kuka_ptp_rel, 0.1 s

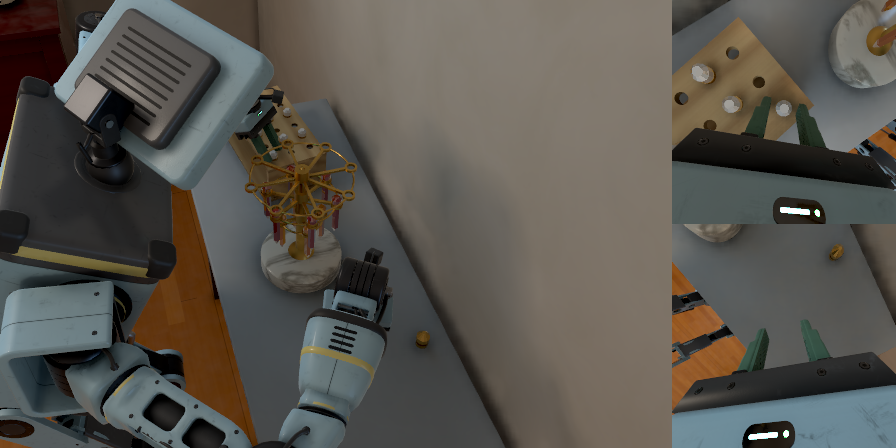R joints 115 49 -79 112 95 -85 -11, 479 -174 221, 6 25 -97, 97 -26 0, 45. L joints -48 81 63 124 87 -54 -13, 405 418 123, 37 -28 -88, -61 -80 0, 36. Torso joints 405. Base. Camera 282 -807 1220, 16 65 -74, 98 -18 5

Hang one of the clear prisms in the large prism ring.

; hold
